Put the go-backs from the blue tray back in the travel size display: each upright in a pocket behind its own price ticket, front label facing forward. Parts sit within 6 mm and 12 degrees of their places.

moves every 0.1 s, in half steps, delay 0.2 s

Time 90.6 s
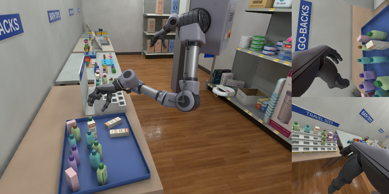C526 R528569618500600500413500549096t515488623i526605624m505606625r484606622l460602603e605575626 L445616452462570440590512458061t515492624i524415625m505415626r489460566l473463559e553593431

L501536458516492489500
L501552436522488484500
L501562426528484483500
L500572413532482481500
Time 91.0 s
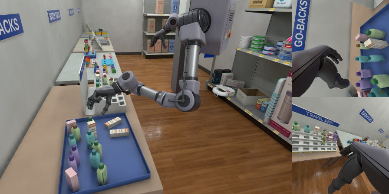C526 R528569618500600500413500549096t515488623i526605624m505606625r484606622l460602603e606575626 L445620448467575443592511462061t515492624i524415625m505415626r489460566l473463559e552590424

L501580406534480481500
L501576408535480484500
L503568422532482487500
L501558441524486491500
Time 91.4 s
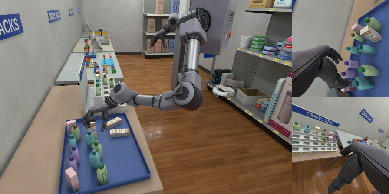C526 R528569618500600500413500549096t515488623i526605624m505606625r484606622l460602603e606574626 L446636430486590459597505476061t515492624i524415625m505415626r489460566l473463559e546575405

L502546464515490494500
L502528484507496498500
hold
L500500500500500500500
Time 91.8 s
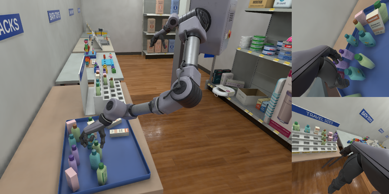C526 R528569618500600500413500549096t515488623i526605624m505606625r484606622l460602603e606575626 L446649417497597475599500488061t515492624i524415625m505415626r489460566l473463559e543570401

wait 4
L499500502
hold
hold
hold
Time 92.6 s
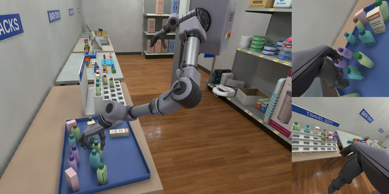C526 R528569618500600500413500549096t515488623i526605624m505606625r484606622l460602603e606575626 L446650417497597476599500488061t515492624i524415625m505415626r489460566l473463559e543570402

L500514503500502500500t500496500i500504500m500504500
L500528503500504500500t500495500i499505500m500505500
L502530501500504500500t500495500i499505500m500505500
L498522499t500496500i500505500m500505500
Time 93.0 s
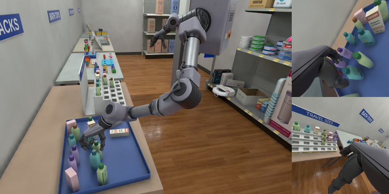C526 R528569618500600500413500549096t515488623i526605624m505606625r484606622l460602603e606575626 L446653417497597476599500487057t515490624i524417625m505417626r489460566l473463559e543571403

L498512499t500496500i500505500m500506500
L500504500t500496500i500505500m500506500
Lt500496500i500505500m500506500
Lt500496500i500504500m500506500
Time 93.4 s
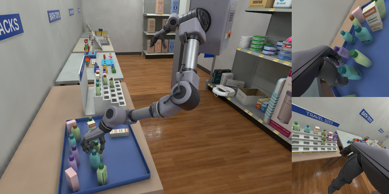C526 R528569618500600500413500549096t515488623i526605624m505606625r484606622l460602603e605575626 L446657417497597476599500486045t515485624i523424625m505424626r489460566l473463559e544576407

Lt500496500i500504500m500506500
Lt500496500i500504500m500506500
Lt500496500i500504500m500506500
Lt500495500i500504500m500506500
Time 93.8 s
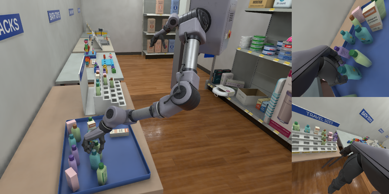C526 R528569618500600500413500549096t515488623i526605624m505606625r484606622l460602603e606575626 L446657417497597476599500486034t515480624i523429625m505432626r489460566l473463559e544575407

Lt499495500i500504500m500506500
Lt499495500i500504500m500506500
Lt500495500i500504500m500506499
Lt500495500i500504500m500506499
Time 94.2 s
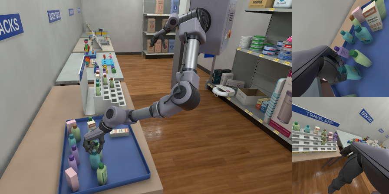C526 R528569618500600500413500549096t515488623i526605624m505606625r484606622l460602603e606575626 L446657417497597476599500486023t515475625i522434625m505439626r489460566l473463559e544575407

Lt500499500i500505500m500501499
Lt500500499i500505500
Li500505500
Li500505500
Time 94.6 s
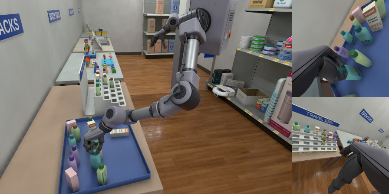C526 R528569618500600500413500549096t515488623i526605624m505606625r484606622l460602603e606575626 L446657417497597476599500486017t515473625i522440625m505441626r489460566l473463559e544575407

Lt500499500
L500496500t501494499i500501499m500502499
L499474494t501489498i500502498m500504498r500500498l500499498
L496448489499498502500t501486497i500504498m500505498r500500497l500500497
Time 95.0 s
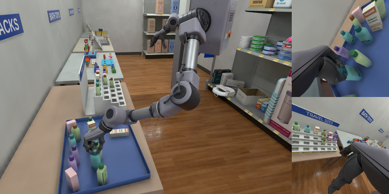C526 R528569618500600500413500549096t515488623i526605624m505606625r484606622l460602603e606575626 L446656417497597476599500486017t515474624i521443626m505442625r489460566l473463559e544575407

L494422495496500502500i500505498
L492408517496502502500i499506498m500506497r500500497l500500498
L481404548488504503500r500500497l500500498
L467410575481506506500l500500498
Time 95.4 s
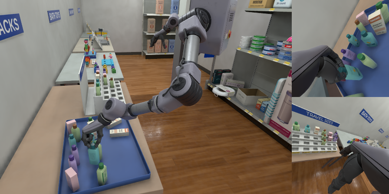C526 R528569618500600500413500549096t515488623i526605624m505606625r484606622l460602603e606574626 L445641417495596474599501485014t515471624i521442625m505442625r489460562l473462556e539560395

L461414593478506506500m500506498r500499497l500500498
L464422595479504502500
L469432604483506492500r500499497l500499498
L472444614490508487500
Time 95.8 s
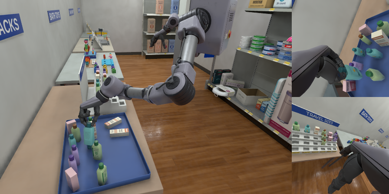C526 R528569618500600500413500549096t515488623i526605624m505606625r484606622l460602603e605575626 L439624432490592462598503482014t515471624i521442625m505442625r488459559l473462554e536566400

L476460619496512485500
L482474621502514481500r500499499l500499499
L484478625506518482500
L484478625508522483500
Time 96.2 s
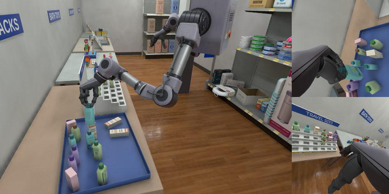C526 R528569618500600500413500549096t515488623i526605624m505606625r484606622l460602603e605575626 L433613457496590457596492475014t515471624i521442625m505442625r488459557l473461552e528589431

L485476624508526486500r500499499l500499499
L485474624508526489500
L488474620510528490500
L489470622509530492500
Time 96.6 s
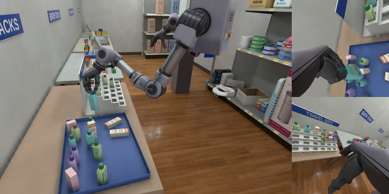C526 R528569618500600500413500549096t515488623i526605624m505606625r484606622l460602603e605575626 L430607486500593463589483457014t515471624i521442625m505442625r488457556l472460551e519593464

L489468622509530494500
L491468623511532496500
L491468623511534498500
L492470621512534501500
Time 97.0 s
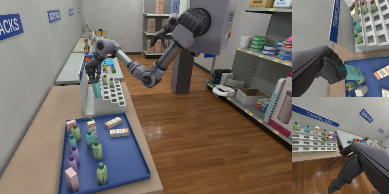C526 R528569618500600500413500549096t515488623i526605624m505606625r484606622l460602603e605575626 L428601513498595469576481437014t515471624i521442625m505442625r488457555l472460551e513587487

L495472624513532502500
L495474624512532504500
L496480622514532505500
L500488624515532506500
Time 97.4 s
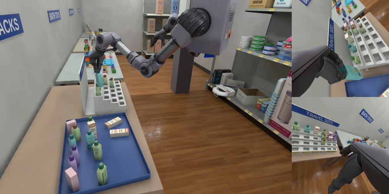C526 R528569618500600500413500549096t515488623i526605624m505606625r484606622l460602603e605575626 L426595541491597478557488419014t515471624i521442625m505442625r488457555l472460551e510579504

L505506621515532506500
L507528618514530508500
L507564590512522507500
L507596560509514504500
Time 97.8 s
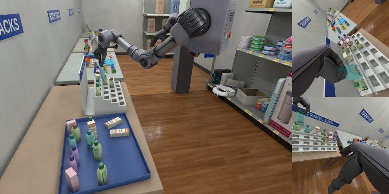C526 R528569618500600500413500549096t515488623i526605624m505606625r484606622l460602603e605575626 L426594569483598492535498406014t515471624i521442625m505442625r488457555l472460551e509569515

L506610529506506502500
L504604511504502501500
L502586497502500501500
L502566494
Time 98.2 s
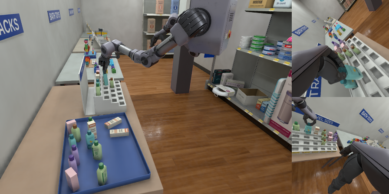C526 R528569618500600500413500549096t515488623i526605624m505606625r484606622l460602603e605575626 L428613581480598499526504404014t515471624i521442625m505442625r488457555l472460551e510568518

L501536496
L500512497
hold
hold
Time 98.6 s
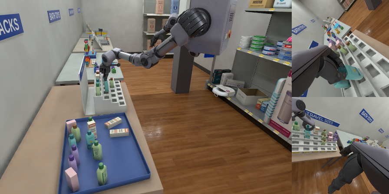C526 R528569618500600500413500549096t515488623i526605624m505606625r484606622l460602603e605575626 L428625580480598499526504404014t515471624i521442625m505442625r488457555l472460551e510569517

L500500503494506505500
L501504506487510510500
L502514504490506507500
L500524500
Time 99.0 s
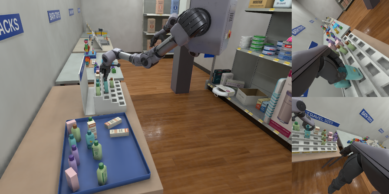C526 R528569618500600500413500549096t515488623i526605624m505606625r484606622l460602603e606575626 L428625581477597496523502403014t515471624i521442625m505442625r488457555l472460551e510569517

L500534497
L500536500
L500524500
L500508500
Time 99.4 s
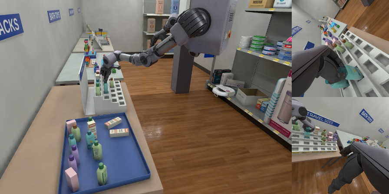C526 R528569618500600500413500549096t515488623i526605624m505606625r484606622l460602603e606575626 L428631581475597493522499402014t515471624i521442625m505442625r488457555l472460551e509567518

L500500500
hold
hold
hold
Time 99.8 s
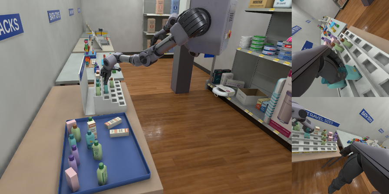C526 R528569618500600500413500549096t515488623i526605624m505606625r484606622l460602603e606575626 L428633581475597494522499402014t515471624i521442625m505442625r488457555l472460551e509566518

L500502500t500494499i500502500m500504499
L499506502t500499500i500501500m500501500
L499506502t500501500i500499500m500499500
L500504500
Lt500501500i500499500m500499500
L500500500i500499500m500499500
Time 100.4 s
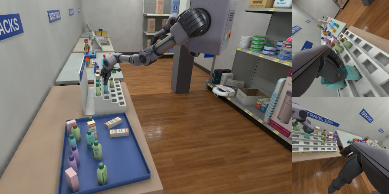C526 R528569618500600500413500549096t515488623i526605624m505606625r484606622l460602603e606575626 L428634581475597494522499402016t515473625i521442625m505441626r488457555l472460551e508565518

L500486500t500505500i500495500m500495500
L500468500t500507500i501489500m500489500r500502505l500501504
L501446498t500508500i501487500m500487500r500501505
L496430492500496500500t500504500r500501505l500501504
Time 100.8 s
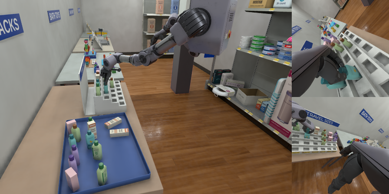C526 R528569618500600500413500549096t515488623i526605624m505606625r484606622l460602603e606575626 L428633581475597494522499402020t515475625i522440625m505439626r488457555l472460551e508566518

L488426469500484500500t500501500r500501505l500501504
L479434442500470500500t500499500r500501505l500501504
L471468418498458499500r500501504l500501503
L463504403498450499500
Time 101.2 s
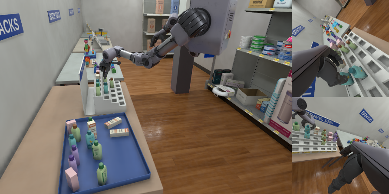C526 R528569618500600500413500549096t515488623i526605624m505606625r484606622l460602603e606575626 L427619578475596493527500404040t515482625i523427625m505426626r488459562l473461556e512570517

L462526397500448500500t500499500
L464534398500448500500l500500501
L470536400500446500500
L474536401500446500500
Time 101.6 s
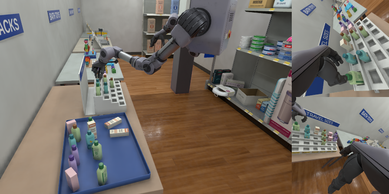C526 R528569618500600500413500549096t515488623i526605624m505606625r484606622l460602603e606575626 L420617557480597484559500419039t515480625i523427625m505426626r489460566l473462559e514577510

L482534404500448500500
L487536403499448502500
L496536405499446502500
L503536405500446500500
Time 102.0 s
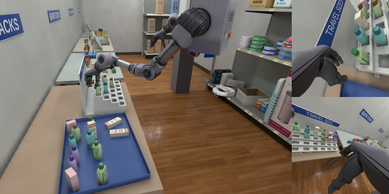C526 R528569618500600500413500549096t515488623i526605624m505606625r484606622l460602603e606575626 L414625535488597478586500450038t515480625i523427625m505426626r489460566l473462560e514582500

L509536407500446500500
L515534409500446500500
L520536410500446500500
L521536416500450500500
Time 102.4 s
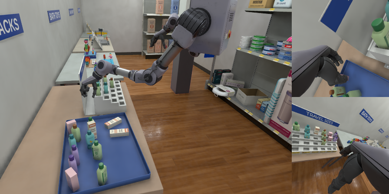C526 R528569618500600500413500549096t515488623i526605624m505606625r484606622l460602603e606575626 L415633514497597475599500488038t515480625i523427625m505426626r489460566l473462560e515587492

L520542423500454500500
L516546432500460500500
L512550454500472500500
L506546475498484499500
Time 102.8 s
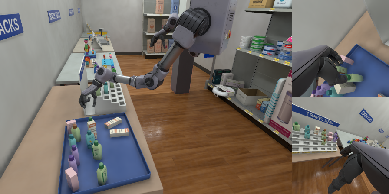C526 R528569618500600500413500549096t515488623i526605624m505606625r484606622l460602603e606575626 L420643493507597477595500530038t515480625i523427625m505426626r489460566l473462560e516590483

L503528492
hold
hold
hold
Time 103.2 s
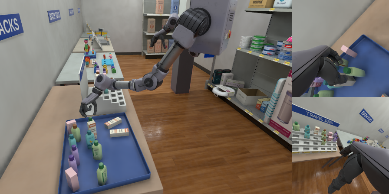C526 R528569618500600500413500549096t515488623i526605624m505606625r484606622l460602603e606575626 L421650488510597478592499540038t515480625i523427625m505426626r489460566l473462560e515589483

hold
L499514502500500503500t500498500i500502500m500503500
L499528502t500494500i500505500m500506500
L500530500m500506500
L500522500t500495500i500505500m500506500
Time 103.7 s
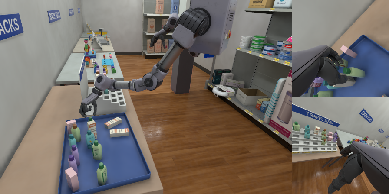C526 R528569618500600500413500549096t515488623i526605624m505606625r484606622l460602603e606575626 L421651488509597478592500540038t515480625i523427625m505427626r489460566l473462560e515589483

L501514498t500495500i500505500m500506500
Lt500495500i500505500m500506500
L500500500t500495500i500505500m500506499
Lt500495500i500505500m500506499
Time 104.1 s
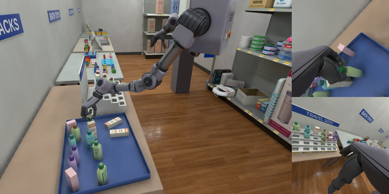C526 R528569618500600500413500549096t515488623i526605624m505606625r484606622l460602603e605575626 L421657488509597478592500540024t515473625i522433625m505434626r489460566l473462560e514589483

Lt500499500i500505500m500501500
hold
Lt501493498i500502499m500503498l500500499
Lt501488497i500503499m500506498r500500498l500500497
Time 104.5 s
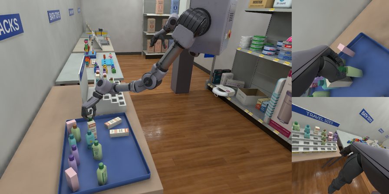C526 R528569618500600500413500549096t515488623i526605624m505606625r484606622l460602603e606575626 L421657488509597478592501540017t515471625i522439626m505439626r489460566l473462560e514589483

Lm500505498r500500497
L500496500t501490497l500500497
L500474503500504500500r500500497l500500498
L504450508500508500500i500505498r500500497l500500498
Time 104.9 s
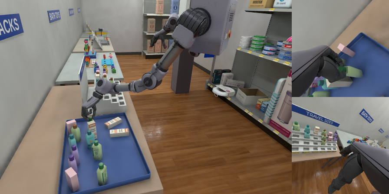C526 R528569618500600500413500549096t515488623i526605624m505606625r484606622l460602603e606575626 L421657488509597478592501540015t515469625i522439626m505439626r489460564l473462557e514589483

L509442522500524500500
L514448538500540500500m500506498r500499497l500500498
L519460549500550500500t501490497m500506497l500499498
L519470552502554501500t501488497i500506498r500499497l500499498
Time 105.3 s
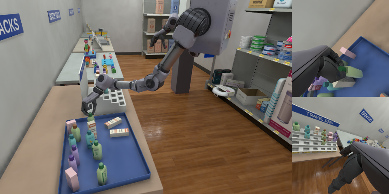C526 R528569618500600500413500549096t515488623i526605624m505606625r484606622l460602603e606575626 L422648491507597477595501531014t515469624i522439625m505439626r489460560l473462555e518591482

L519476552502556501500m500507497l500499498
L520478550502556501500m500506498r500499498
L520476550503558500500l500499499
L521476553501558498500r500499499l500499499
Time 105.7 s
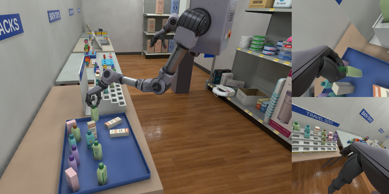C526 R528569618500600500413500549096t515488623i526605624m505606625r484606622l460602603e605575626 L426640503495597477599502487014t515469624i522439625m505439625r488458557l473461552e529595481

L519476552500558500500
L519476552502556501500
L519476549503556500500
L519476549501556498500
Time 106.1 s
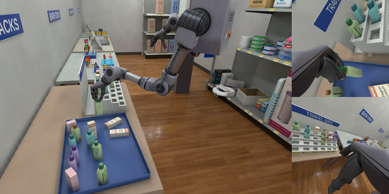C526 R528569618500600500413500549096t515488623i526605624m505606625r484606622l460602603e605575626 L430634515486597482584502445014t515468625i522439625m505439626r488457556l472460551e532596482

L517474550501556498500
L517474550504556498500
L519476549502558497500
L517476548501558498500
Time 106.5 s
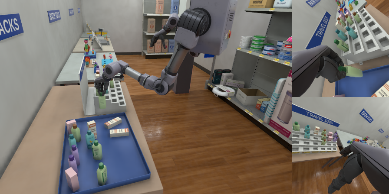C526 R528569618500600500413500549096t515488623i526605624m505606625r484606622l460602603e605575626 L435629526480597490553503416014t515468625i522439625m505439626r488457556l472460551e529595483

L517476550501558498500
L517476550501558498500
L517476550502558497500
L516476549501556496500
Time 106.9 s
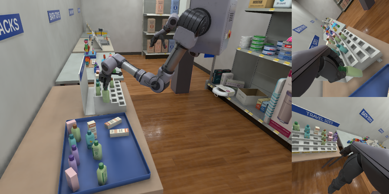C526 R528569618500600500413500549096t515488623i526605624m505606625r484606622l460602603e606575626 L439624538478598501512503401014t515468625i522439625m505439626r488457556l472460551e522592487

L516478549500556497500
L516482549500556497500
L517492550500558497500
L515506551501556498500
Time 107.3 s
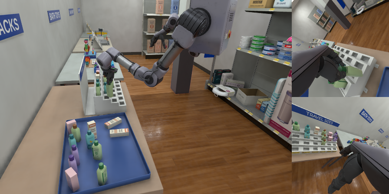C526 R528569618500600500413500549096t515488623i526605624m505606625r484606622l460602603e606575626 L443619549481598510469504405014t515468625i522439625m505439626r488457556l472460551e513584494

L512532544501548498500
L512554534500538497500
L508562519498522499500
L502556507500508500500
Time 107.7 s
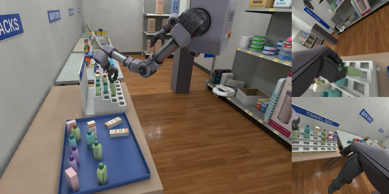C526 R528569618500600500413500549096t515488623i526605624m505606625r484606622l460602603e606575626 L446621559487598516438505422014t515468625i522439625m505439626r488457556l472460551e506577502

L500534500
Lt500488497m500507497
L500500500t499490497i500505499m500506497
Lt499492498i500504499m500505498
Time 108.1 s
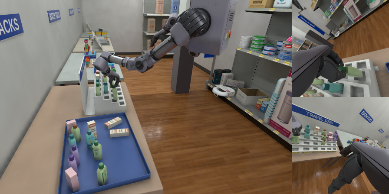C526 R528569618500600500413500549096t515488623i526605624m505606625r484606622l460602603e605575626 L447633562490598517430505429014t515468625i522439625m505439626r488457556l472460551e503572505

hold
Lt501491498
L501502498500502503500i500503499
L502502497497504508500
